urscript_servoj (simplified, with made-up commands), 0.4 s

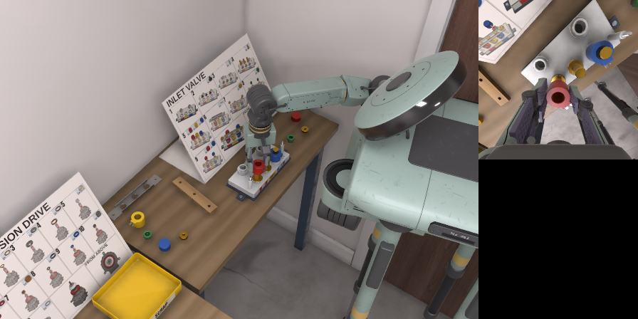R joints 97 102 -68 133 -66 97 -83, 510 -145 867, 0 0 -100, -84 -55 0, 36. Torso joints 549. Base. Camera 175 967 2178, 22 -63 -75, -94 -35 2
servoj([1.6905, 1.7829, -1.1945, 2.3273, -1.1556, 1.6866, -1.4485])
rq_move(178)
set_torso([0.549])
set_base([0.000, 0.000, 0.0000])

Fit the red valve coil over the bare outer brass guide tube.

servoj([1.6910, 1.7718, -1.2162, 2.3403, -1.1778, 1.6752, -1.4445])
rq_move(203)
set_base([0.000, 0.000, -0.0001])
